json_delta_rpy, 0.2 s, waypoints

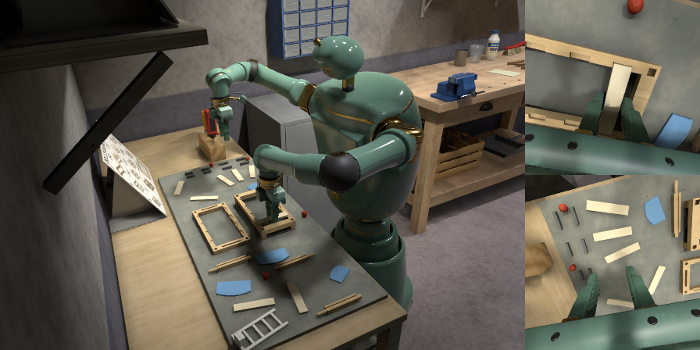R 457 -313 199, 1 0 -100, 0 100 0, 38. L 449 75 56, 0 -1 -100, 1 100 -1, 27. Base. Camera 852 991 763, -33 -81 -48, -91 42 -7

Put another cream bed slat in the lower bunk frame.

{"right": {"position": {"x": 3.7, "y": 2.7, "z": -19.7}, "rotation": {"roll": 0.0, "pitch": 0.1, "yaw": -11.0}}, "left": {"position": {"x": 1.2, "y": 7.5, "z": 17.8}}, "base": {"forward": 0.2, "left": 0.2, "turn_left": 0.0}}
